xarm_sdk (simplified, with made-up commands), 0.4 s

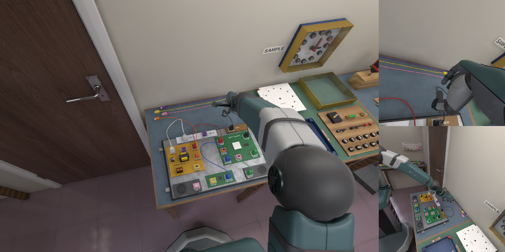R 217 682 91, -16 10 -98, 48 88 1, 11, tips 17 28 106, 17 65 108, 6 43 74. Base. Head 77 58. Camera -45 240 742, 11 51 -85, 98 -22 0
arm.set_servo_cartesian([216.6, 681.5, 90.5, 179.5, -10.8, 151.4])
arm.set_gripper_position(95)
arm.move_thumb(17.1, 28.4, 106.1)
arm.move_index(17.4, 65.3, 108.1)
arm.move_middle(6.3, 43.0, 73.9)
base.move(0.0, 0.0, 0.0)
head.move(77.3, 58.4)

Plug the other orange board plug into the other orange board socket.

arm.set_servo_cartesian([105.6, 715.6, 74.0, 179.6, -10.8, 160.5])
arm.set_gripper_position(99)
arm.move_thumb(17.2, 28.3, 106.1)
arm.move_index(17.7, 65.0, 108.2)
arm.move_middle(6.2, 43.1, 73.6)
head.move(77.2, 58.4)
